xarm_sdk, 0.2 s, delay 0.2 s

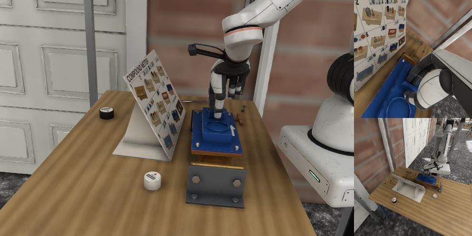R 375 -155 168, 0 0 -100, -17 -99 0, 27, tips 21 42 176, 33 90 178, 9 90 178, -14 58 87, -31 56 79. Base. Camera 623 690 516, -13 -91 -40, -99 12 6
arm.set_servo_cartesian([374.5, -154.8, 168.1, 179.7, 0.1, -9.8])
arm.set_gripper_position(170)
arm.move_thumb(21.3, 41.6, 176.2)
arm.move_index(33.3, 90.3, 177.7)
arm.move_middle(8.8, 90.1, 177.8)
arm.move_ring(-14.3, 58.1, 86.7)
arm.move_little(-31.0, 56.5, 79.4)
base.move(0.0, 0.0, 0.0)

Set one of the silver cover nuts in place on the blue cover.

arm.set_servo_cartesian([371.3, -153.9, 204.3, 179.7, 0.1, -9.8])
arm.set_gripper_position(173)
arm.move_thumb(21.4, 41.9, 176.2)
arm.move_index(32.9, 90.4, 177.7)
arm.move_middle(8.5, 90.4, 177.5)
arm.move_ring(-14.3, 58.2, 91.5)
arm.move_little(-29.8, 55.9, 83.2)
base.move(0.1, -0.1, 0.0)
